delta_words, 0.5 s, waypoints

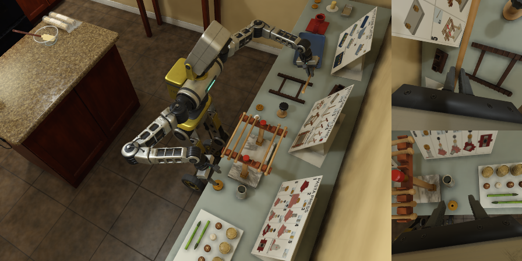R -27 1310 551, 43 89 -15, -33 0 -94, 55. L 557 1367 1211, 36 91 -19, -80 41 44, 10. Base. Camera 1572, -8 84 53, 100 10 0

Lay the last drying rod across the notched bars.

R right 0 L left 60 up 63 near 83 cw 1 close 10 B500500500
